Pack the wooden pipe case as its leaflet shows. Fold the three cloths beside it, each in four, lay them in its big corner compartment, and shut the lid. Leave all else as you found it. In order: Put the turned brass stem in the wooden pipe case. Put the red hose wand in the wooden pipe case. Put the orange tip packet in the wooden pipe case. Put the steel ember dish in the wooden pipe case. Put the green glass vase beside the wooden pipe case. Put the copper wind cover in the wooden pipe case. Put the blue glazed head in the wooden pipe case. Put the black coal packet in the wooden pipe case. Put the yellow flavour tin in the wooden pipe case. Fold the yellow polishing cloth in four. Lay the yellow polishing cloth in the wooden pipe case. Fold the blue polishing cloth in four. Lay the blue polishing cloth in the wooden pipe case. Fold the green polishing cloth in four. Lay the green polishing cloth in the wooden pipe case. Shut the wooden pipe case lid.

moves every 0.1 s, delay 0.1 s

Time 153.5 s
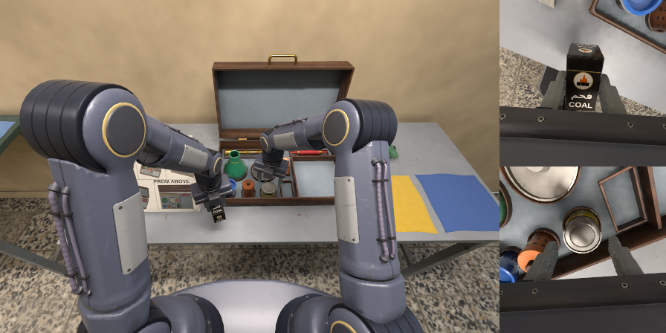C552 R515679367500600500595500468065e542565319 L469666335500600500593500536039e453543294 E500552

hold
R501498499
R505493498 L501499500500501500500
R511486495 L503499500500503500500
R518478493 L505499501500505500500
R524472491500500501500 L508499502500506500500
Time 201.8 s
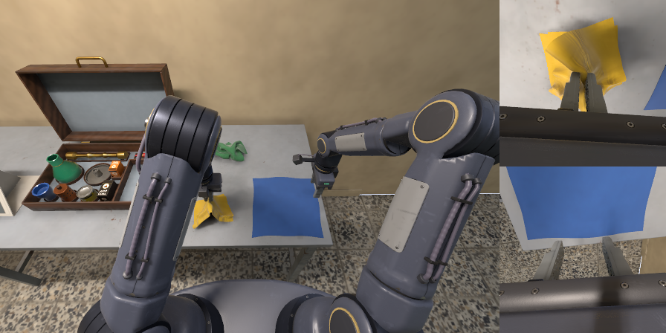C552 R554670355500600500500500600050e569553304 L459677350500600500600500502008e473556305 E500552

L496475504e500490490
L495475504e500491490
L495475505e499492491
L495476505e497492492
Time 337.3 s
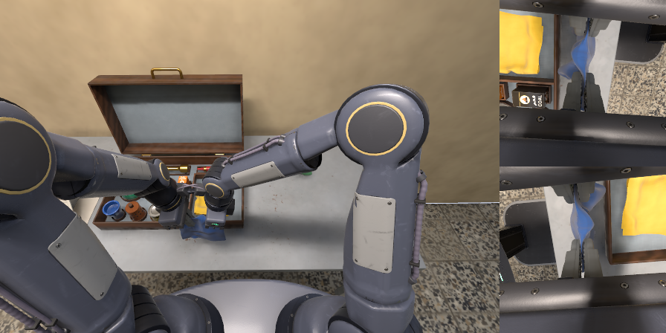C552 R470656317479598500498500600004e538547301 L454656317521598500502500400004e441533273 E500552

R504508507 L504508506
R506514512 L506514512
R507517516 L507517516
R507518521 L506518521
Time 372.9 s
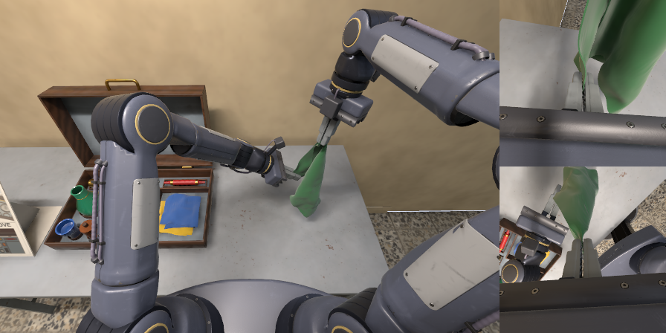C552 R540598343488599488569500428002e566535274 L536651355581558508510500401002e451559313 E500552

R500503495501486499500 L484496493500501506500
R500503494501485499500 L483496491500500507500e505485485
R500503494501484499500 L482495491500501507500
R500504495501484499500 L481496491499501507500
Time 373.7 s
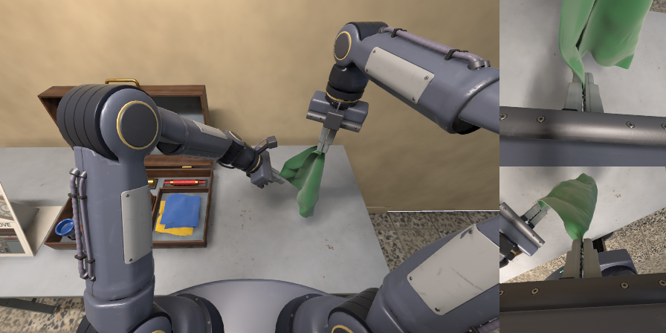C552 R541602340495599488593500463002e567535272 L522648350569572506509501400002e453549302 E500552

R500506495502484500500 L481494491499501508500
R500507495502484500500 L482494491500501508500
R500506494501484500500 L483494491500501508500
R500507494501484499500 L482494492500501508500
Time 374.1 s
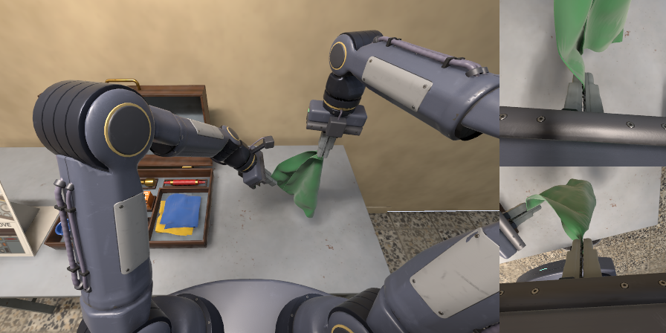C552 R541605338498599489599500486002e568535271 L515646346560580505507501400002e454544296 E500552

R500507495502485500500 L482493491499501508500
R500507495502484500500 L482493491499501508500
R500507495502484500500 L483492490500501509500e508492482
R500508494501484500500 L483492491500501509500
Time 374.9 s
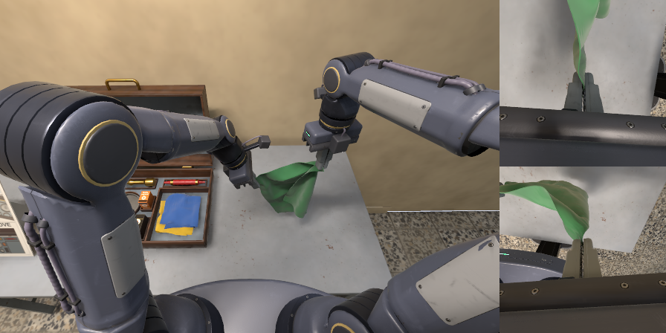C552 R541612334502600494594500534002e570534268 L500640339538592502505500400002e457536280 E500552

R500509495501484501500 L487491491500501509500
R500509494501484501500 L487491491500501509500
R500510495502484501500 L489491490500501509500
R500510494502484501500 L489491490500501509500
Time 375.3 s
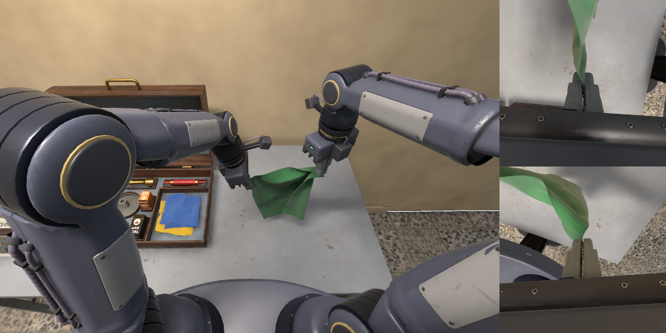C552 R541616333502600496586500552002e571534267 L496637336528596502504501400002e458534276 E500552

R500510494501484500500 L490490491500501509500
R500510495501484500500 L491490491499501509500
R500511495501484501500 L492490490499501509500
R500510495501485501500 L492490491500501509500
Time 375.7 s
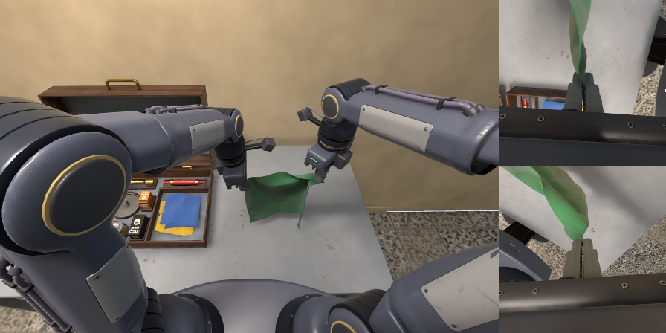C552 R542621331502600498570500572002e572534266 L492632332514599500502500400002e460533269 E500552

R500510495501485501500 L493490492500501508500
R499508495501487501500 L494491493500500507500
R499507496501489501500 L495493493500500506500e506499491
R499505496501491501500 L496494494500500505500e506499493
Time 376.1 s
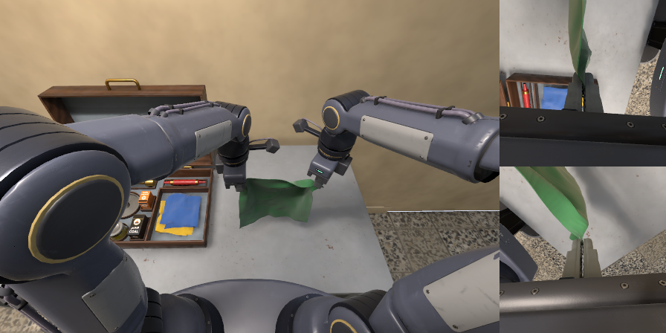C552 R542625330501600499556500583002e572534265 L490629330504600500502500400002e461532266 E500552

R500504497500494500500 L497495495500501503500e504499496
R500503498500496500500 L497496497500501502500e501500497
Le501500499
L499499499500500501500
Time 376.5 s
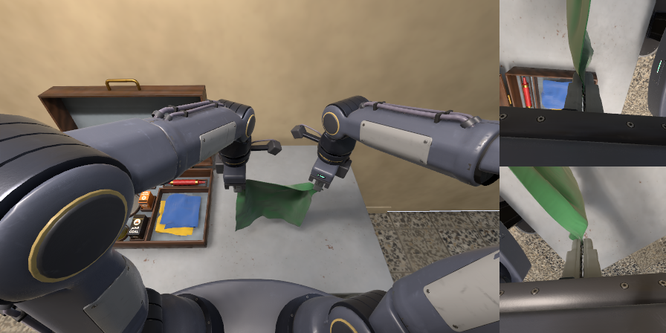C552 R542627329500600500549500587002e572534265 L488628328500600500501500400002e462532264 E500552

hold
hold
R499499499500499500500
hold
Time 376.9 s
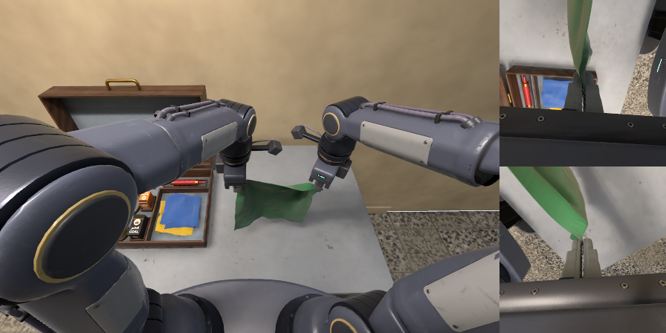C552 R542627329500600500549500587002e572535265 L488628328499600500501500400002e463532264 E500552

hold
hold
hold
hold
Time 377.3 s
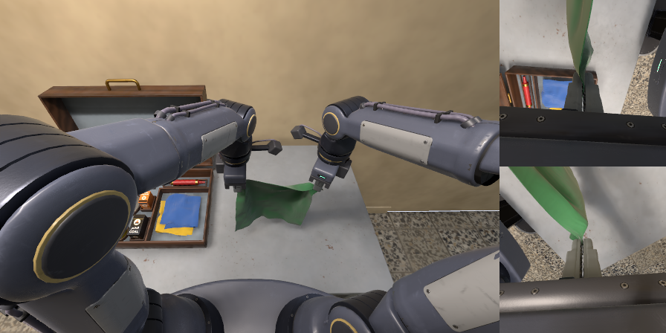C552 R542627329500600500549500587002e572535265 L488628328499600500501500400002e463532264 E500552

hold
hold
hold
hold
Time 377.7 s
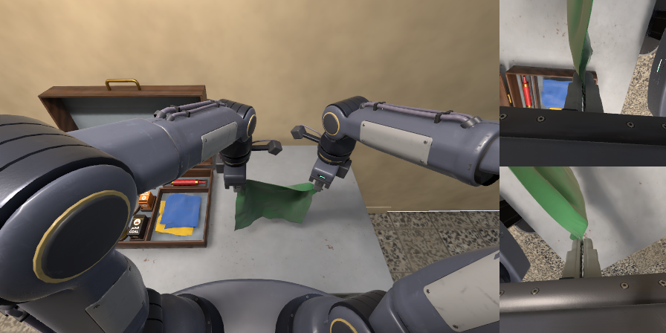C552 R542627329500600500549500587002e572535265 L488628328499600500501500400002e463532264 E500552

hold
R500505499500500499500 L499505499
R500512499499499498500 L499512498500500502500
R501520499498498496500 L499520499500500503500
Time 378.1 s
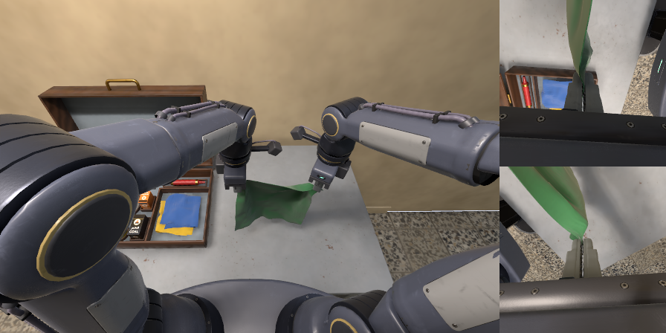C552 R542629329501600499548500588002e572535267 L488630328498600500501500400002e464533265 E500552

R502525500497498495500 L499525500500500505500
R503528504496498494500 L499529504500500505500
R503530509496498493500 L500530509499500506500
R502528516495499493500 L500528516498500506500
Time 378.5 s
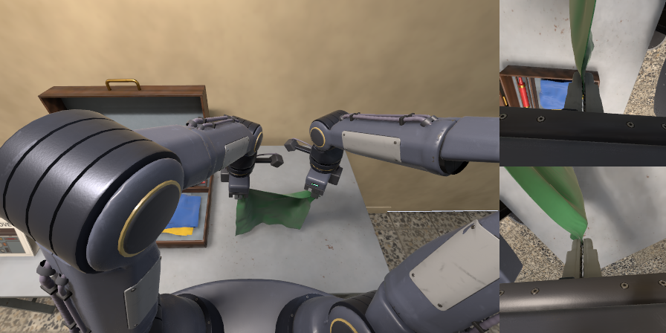C552 R543639331508599495546501589002e569536275 L488640330492600500501500400002e470535269 E500552

R502525521494499494500 L499526521497500506500
R502522524495500495500 L499524523497500504500
R501521524496500496500 L499522524497500503500e519523529
R500520525496500497500 L499520526497501502500
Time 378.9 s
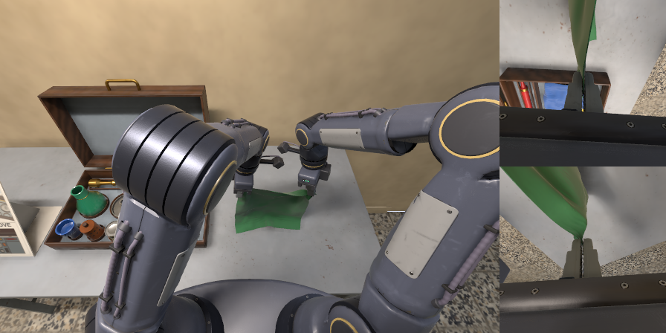C552 R544650341517598486546504589002e562543295 L488652340484599494502494400002e482545283 E500552

R500520527496499499500 L499519527498500501500
R500519528497500500500 L499518527498500500500
R499518528498500500500 L500518528498500500500
R499516528498500500500 L499517529498500500500
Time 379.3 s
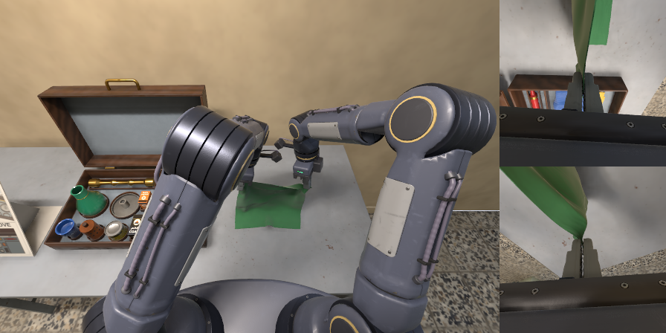C552 R544658351518596481546508588002e559550305 L488659350483598491502491400002e485552292 E500552

R499516528 L499516528498500500500
R499514526499500500500 L499514526498500499500
R499511523499500500500 L500512523498500499500
R499509520499500500500 L500509519e502521518
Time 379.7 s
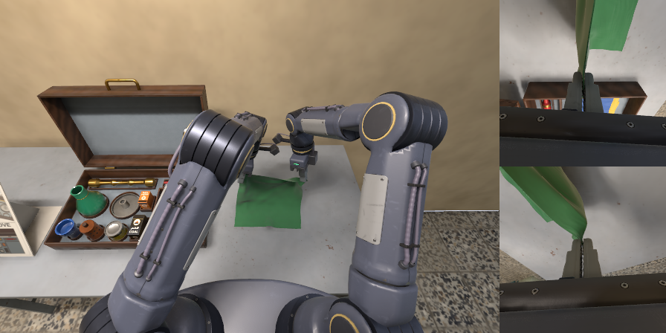C552 R544665363518596479546511588002e555562316 L488666363483598487502487401002e484565306 E500552

R500507516 L499507515
R500505512499500500500 L499505511500500500500
R499503508 L499504508
hold
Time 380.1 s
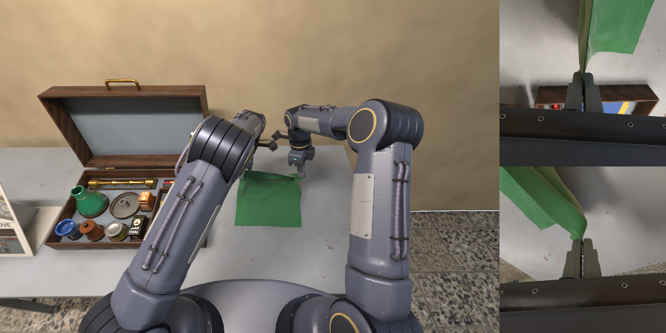C552 R544667369518596477546512588002e554567320 L488669368483598486502487401002e485569309 E500552

R500500500
R500499499
hold
hold
hold
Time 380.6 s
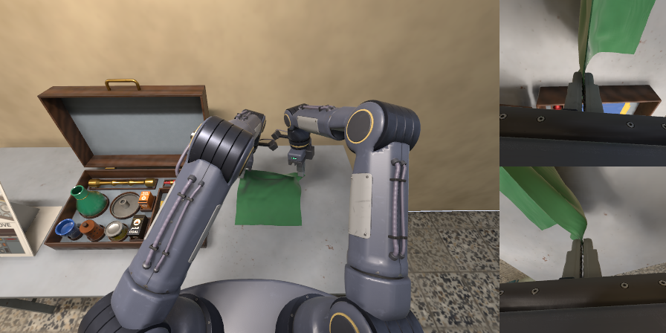C552 R544668370518596477546512588002e554568321 L488669368483598487502487401002e485570310 E500552

R499499499
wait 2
R499502495502500500500 L499502495
R498504489504502500500 L499504490502500500500
R498507482506503501500 L499507484505501499500
R498509478507504502500 L498509480507501499500
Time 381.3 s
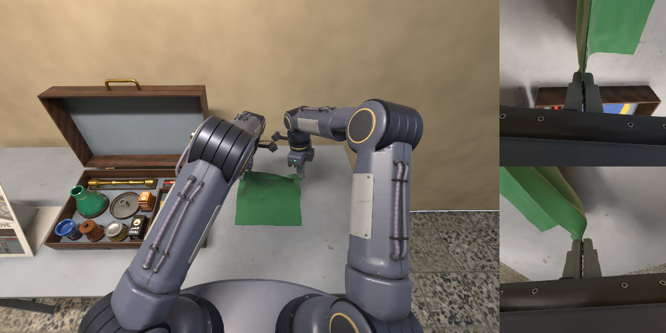C552 R543669367518596480547509588002e555565318 L488670366483598488502489401002e486568308 E500552

R499513474508505502500 L498513477507500499500
R499516473509505502500 L498515477508500499500
R498518473508505503500 L498517476508500499500
R497519474507505503500 L498518477508500498500
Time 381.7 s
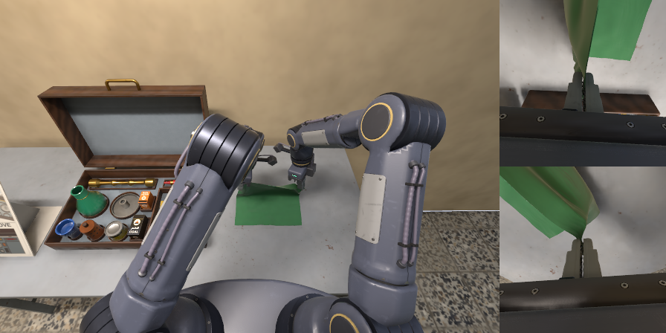C552 R543674358514598490552501585002e556560314 L487676358485599498501498400002e487563303 E500552

R498521475507505503500 L498520478508500498500
R498521476507505502500 L498521479508500498500
R499523476507505503500 L498522479508500499500
R498523478507505503500 L498522481508500499500
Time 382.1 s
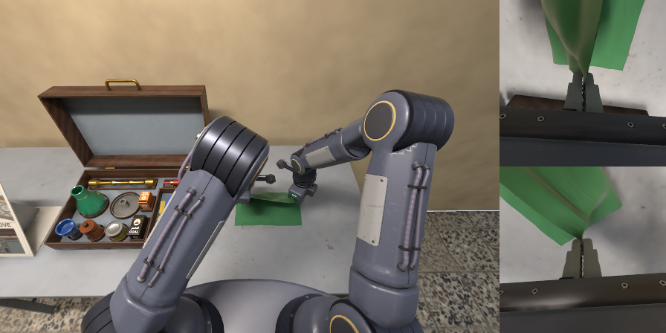C552 R542683348510600499558495581002e555557313 L487684350487599509502509400002e490562299 E500552

R499522480506505502500 L498521484507500499500
R498520484505504502500 L498519486506501499500
R499517488504502501500 L499516489505501499500
R499514490503501501500 L499514491504500499500
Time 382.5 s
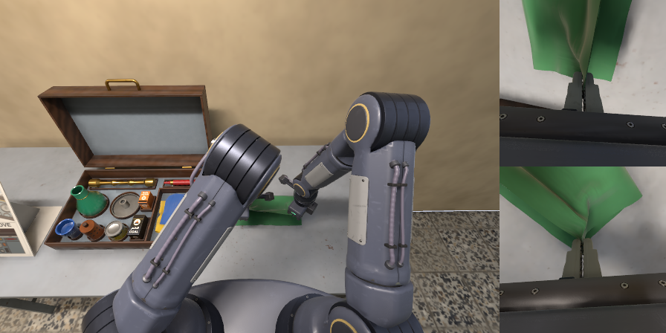C552 R542692341506600507564491576002e548559315 L486693343488597519501519402002e495565298 E500552

R499511492502501500500 L500510494
R500507494501501500500 L499507495502500500500
R500504497501501500500
hold
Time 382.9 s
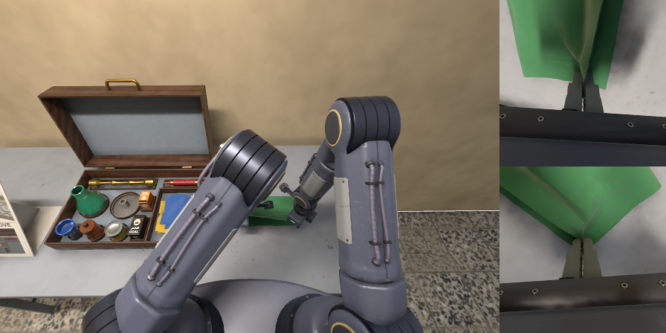C552 R542697337506599510565489575002e541562317 L486697341489597523501523403002e497568299 E500552

hold
hold
R499499499500500500520 L500500499500500500520
hold
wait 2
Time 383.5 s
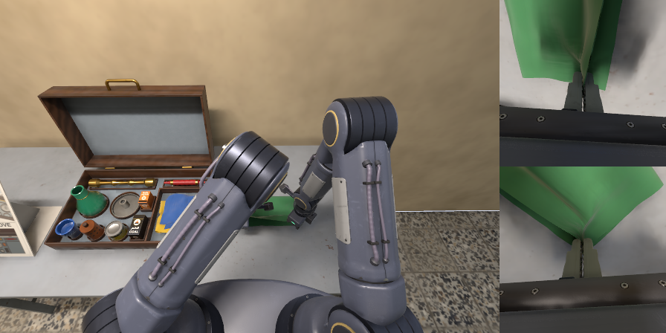C552 R542698337505599510566489575002e541563317 L486698340489597523501523403002e498568299 E500552

hold
hold
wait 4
R500498499 L499498499
R500495499 L499491497
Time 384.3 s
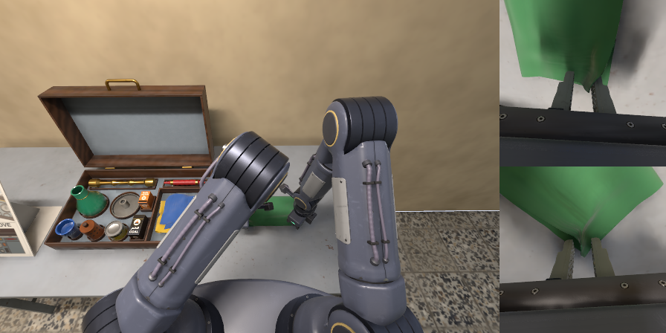C552 R542698337505599510566489575022e541563317 L486698340489597523501524403022e498568299 E500552

R500490498 L499483496500500499503
R500484497 L501474496499503499500
R500479497500500500504 L502470498497506499507
R499476498500502501500 L503474503495510498500e477479498
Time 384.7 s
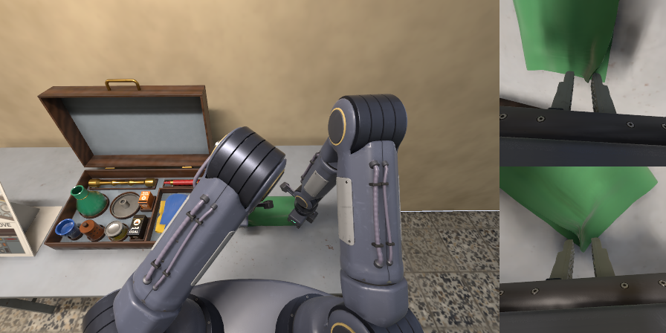C552 R542694337505599510566489575022e543559314 L486692339490597523500523403022e495562296 E500552

R498475498500505502509 L503481509493513497512
R496478498501508502500 L504486513493515497500
R495483499501509503506 L504488513493516497505
R494486500501509503500 L504489513493516497500
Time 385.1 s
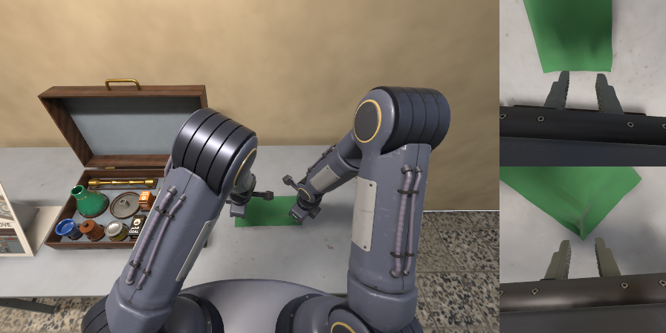C552 R542685336504599510570490570031e548552308 L488683343496599516484515402034e484556298 E500552

R494487500500509503505 L504489514493515497505
R493488499500509503500 L504490513492515497500
R494489500501509503505 L503490512492515496504
R494489500501509503500 L503489513493516496500
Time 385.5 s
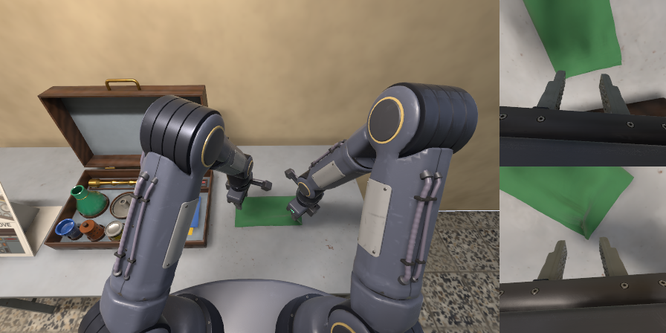C552 R539679337500599511580493559047e552548303 L490678349504600503460504408048e470556306 E500552

R494488500501509503506 L503489513493515497505
R494488499500509503500 L504489512493515497500
R494488499500509503504 L503489512493515497504
R495490500501508503500 L502490511494514497500
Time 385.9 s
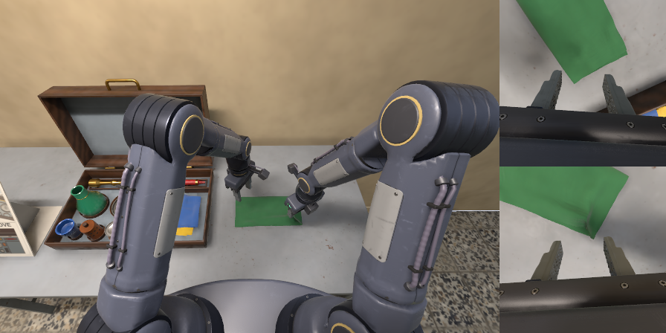C552 R537675337498599512587496549053e553546300 L491674354508599493443499418053e465558310 E500552

R495491500501507502500 L502491510494512497500
R496492500501506502500 L502492508495510497500
R497493500500505502504 L502494506496508498504
R498495499500504501500 L501496504497506499500
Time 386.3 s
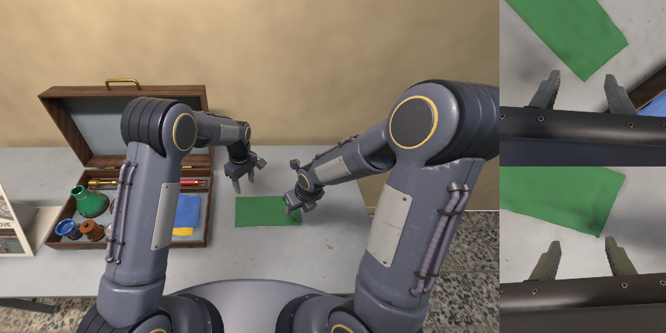C552 R535671337496599513592499540057e554544296 L492671359510598483429495430057e461562314 E500552

R498496500 L501496503498505499500
R498498499500501500500
hold
hold
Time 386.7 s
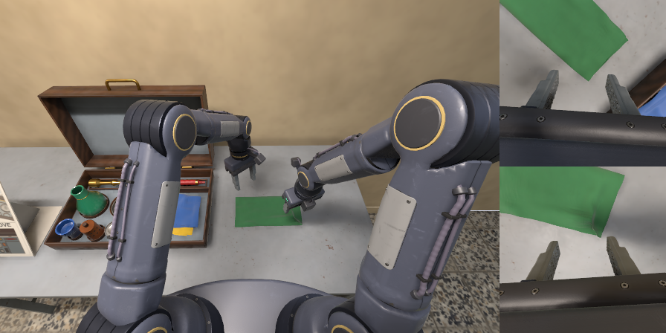C552 R534670337495599513593500536061e554543295 L492669360510597479424494435061e460564316 E500552

R500499499
L500500499
R497501499501502500500 L503501499500503500500
R493504499501504500500 L506503500500506500500
R489508499501506500500 L509506500500509499500
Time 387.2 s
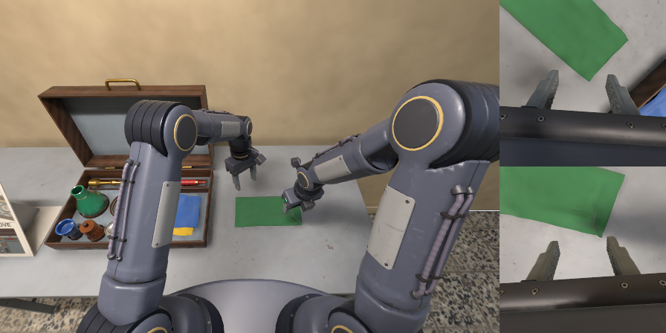C552 R534670337495599513594500535061e553543295 L493670360509597479423494437061e460565316 E500552

R486510499502507501503 L512508500501512499503
R483512498502509501500 L515510501501515498500e513512505
R482512497502510500505 L517511501501517498504e514514505
R481513498502511500500 L517512501501517499500
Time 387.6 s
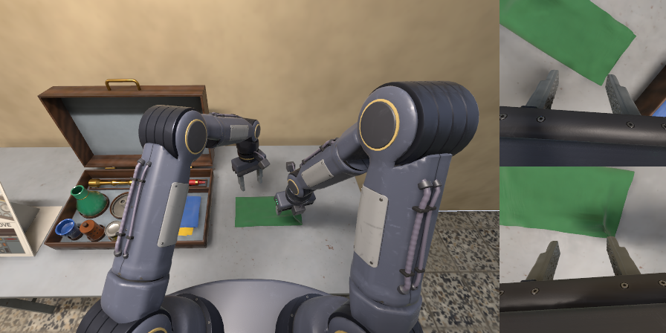C552 R528675337496599516597500524061e545545298 L499674361507597478412496452061e464569318 E500552

R481514498503511501504 L517512501501517499505
R481515499503510501500 L517511501501516498500
R481517499502510500500 L517512501501517498500
R483521501502508500500 L517514500502517498500
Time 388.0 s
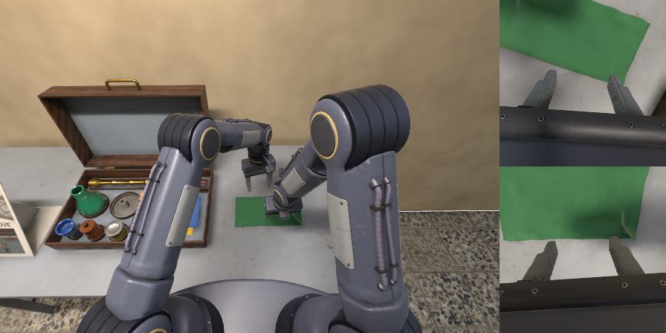C552 R520681336498598520600500509067e530548300 L506679362504597478403498474066e469575320 E500552

R486524503501506501500 L517517499502517499500
R492524505 L515522496501513499500
R496521506500501500500 L512527493500509499503
R497518504 L508527490
